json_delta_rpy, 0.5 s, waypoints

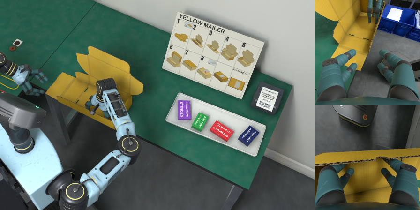R 426 121 39, -15 17 -97, -34 92 21, 67, tips 19 -42 131, 19 41 131, -19 42 131, -19 -41 131. L 296 358 107, 46 -61 -64, -79 -61 0, 50, tips 19 33 131, 19 -33 131, -19 -33 131, -19 33 131. Base. Camera -66 -714 1692, 37 35 -86, 74 -68 4

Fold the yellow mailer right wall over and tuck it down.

{"right": {"position": {"x": 25.0, "y": -0.5, "z": -6.1}, "rotation": {"roll": -6.9, "pitch": -5.9, "yaw": 0.2}, "grip": 0.61, "thumb": {"thumb_x": 0.0, "thumb_y": -1.0, "thumb_z": 0.0}, "index": {"index_x": 0.0, "index_y": -0.2, "index_z": -0.1}, "middle": {"middle_x": 0.0, "middle_y": -0.1, "middle_z": -0.2}, "ring": {"ring_x": 0.0, "ring_y": 0.3, "ring_z": 0.0}}, "left": {"position": {"x": -2.0, "y": -21.3, "z": -32.9}, "rotation": {"roll": 0.3, "pitch": -0.2, "yaw": 1.2}, "thumb": {"thumb_x": 0.0, "thumb_y": -0.5, "thumb_z": 0.0}, "index": {"index_x": 0.0, "index_y": 0.1, "index_z": -0.1}, "middle": {"middle_x": 0.0, "middle_y": 0.3, "middle_z": 0.0}, "ring": {"ring_x": 0.0, "ring_y": -0.3, "ring_z": 0.0}}}
